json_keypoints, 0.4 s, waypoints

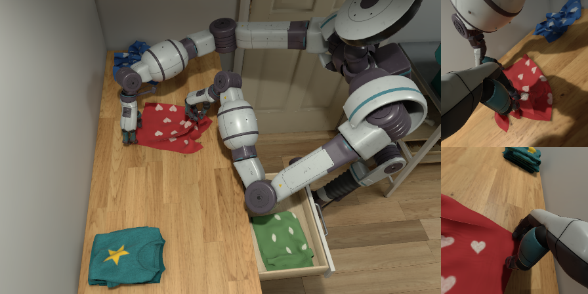R 907 -116 829, -8 -22 -97, 31 92 -23, 56, tips 21 19 153, 30 96 155, 6 96 154. L 642 -142 894, 1 1 -100, -98 21 -1, 0, tips 19 -45 153, 30 -62 155, 6 -62 154. Base. Camera 719 898 2019, -11 -60 -79, -99 11 5
{"right": {"points": [916.7, -90.0, 946.2, 895.3, -150.9, 838.1, 919.3, -80.7, 820.6], "thumb": [21.5, 19.4, 153.4], "index": [29.7, 95.9, 154.8], "middle": [6.0, 96.2, 154.3]}, "left": {"points": [640.8, -142.8, 1014.2, 632.2, -139.9, 894.1, 651.7, -144.2, 894.3], "thumb": [19.2, -44.6, 153.4], "index": [30.4, -62.1, 154.8], "middle": [5.6, -61.9, 154.4]}, "base": [0.0, 0.0, 0.000]}

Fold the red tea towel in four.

{"right": {"points": [917.0, -89.2, 938.4, 894.7, -153.4, 831.8, 919.8, -80.5, 812.3], "thumb": [21.6, 19.6, 153.4], "index": [30.6, 102.4, 154.7], "middle": [6.1, 96.4, 154.4]}, "left": {"points": [640.4, -148.8, 1009.9, 631.0, -146.5, 889.9, 650.5, -150.8, 890.0], "thumb": [21.7, -50.3, 152.2], "index": [29.3, -56.9, 153.2], "middle": [5.6, -61.0, 154.0]}, "base": [0.1, -0.1, 0.000]}
